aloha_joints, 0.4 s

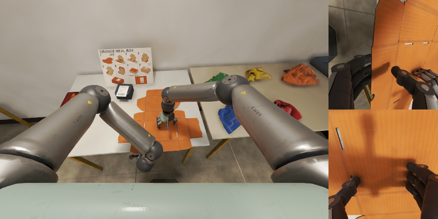R joints 78 2 -121 65 -54 -1 62, 542 -17 21, 4 2 -100, -8 100 2, 90, tips 0 -55 146, 23 52 147, 0 53 147, -23 53 147. L joints 73 4 -135 114 -73 -61 35, 362 86 31, 52 3 -85, 85 6 52, 32, tips 0 25 145, 23 -25 147, 0 -25 147, -23 -25 147. Torso joints 840. Base. Head 0 54. Camera 121 0 777, 58 0 -81, 0 -100 0
[1.275, 0.070, -2.356, 1.985, -1.268, -1.069, 0.611, 0.25, 0.000, 0.025, 0.145, 0.023, -0.025, 0.147, 0.000, -0.025, 0.147, -0.023, -0.025, 0.147, 1.356, 0.043, -2.113, 1.142, -0.951, -0.011, 1.085, 0.71, 0.000, -0.055, 0.146, 0.023, 0.052, 0.147, 0.000, 0.053, 0.147, -0.023, 0.053, 0.147, 0.840, 0.000, 0.000, 0.000, 0.000, 0.950]

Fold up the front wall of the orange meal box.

[1.459, 0.325, -2.197, 2.022, -1.048, -0.710, 0.152, 0.23, 0.000, 0.025, 0.145, 0.023, -0.022, 0.146, 0.000, -0.022, 0.146, -0.023, -0.022, 0.146, 1.325, 0.024, -2.134, 1.111, -0.928, -0.041, 1.086, 0.70, 0.000, -0.053, 0.146, 0.023, 0.060, 0.148, 0.000, 0.053, 0.147, -0.023, 0.053, 0.146, 0.839, 0.000, 0.000, 0.000, 0.000, 0.950]
